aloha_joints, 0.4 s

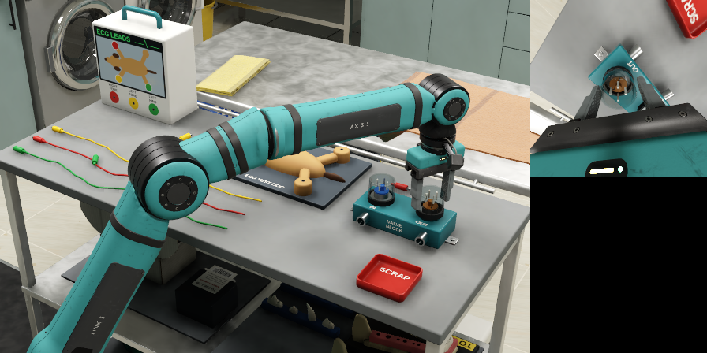R joints 27 27 63 0 90 -94, 827 -394 86, 0 0 -100, -92 39 0, 63. Camera -486 -1064 988, 66 56 -51, 64 -77 -1
[0.475, 0.468, 1.104, -0.001, 1.564, -1.644, 0.57]

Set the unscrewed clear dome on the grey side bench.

[0.476, 0.468, 1.105, 0.004, 1.562, -0.663, 0.57]
